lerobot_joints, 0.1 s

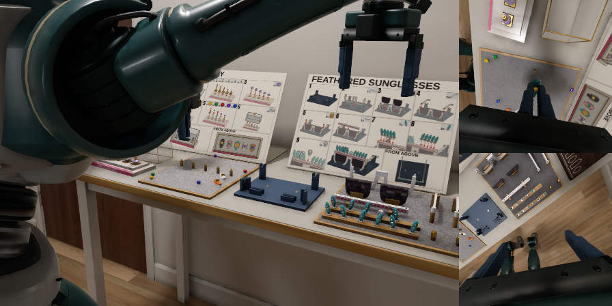R joints 125 44 -110 86 -66 97 -141, 489 -257 297, 0 0 -100, 0 -100 0, 110. L joints 94 63 -97 105 -90 85 -27, 448 308 107, 1 0 -100, 93 36 1, 9. Torso joints 334. Base. Camera -120 -647 376, 58 76 -28, 79 -61 1
{"right_j1.pos": 125.2, "right_j2.pos": 43.8, "right_j3.pos": -110.2, "right_j4.pos": 85.8, "right_j5.pos": -65.6, "right_j6.pos": 97.1, "right_j7.pos": -141.0, "right_grip.pos": 100, "left_j1.pos": 93.7, "left_j2.pos": 62.5, "left_j3.pos": -97.2, "left_j4.pos": 104.8, "left_j5.pos": -89.7, "left_j6.pos": 85.2, "left_j7.pos": -26.5, "left_grip.pos": 8, "t1.pos": 334.2, "forward.pos": 0.0, "left.pos": 0.0, "turn_left.pos": 0.0}

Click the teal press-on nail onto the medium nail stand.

{"right_j1.pos": 125.2, "right_j2.pos": 43.8, "right_j3.pos": -110.2, "right_j4.pos": 85.9, "right_j5.pos": -65.7, "right_j6.pos": 97.0, "right_j7.pos": -140.9, "right_grip.pos": 100, "left_j1.pos": 94.2, "left_j2.pos": 68.8, "left_j3.pos": -96.5, "left_j4.pos": 108.9, "left_j5.pos": -89.1, "left_j6.pos": 86.9, "left_j7.pos": -45.0, "left_grip.pos": 0, "t1.pos": 334.4, "forward.pos": 0.0, "left.pos": 0.1, "turn_left.pos": 0.0}
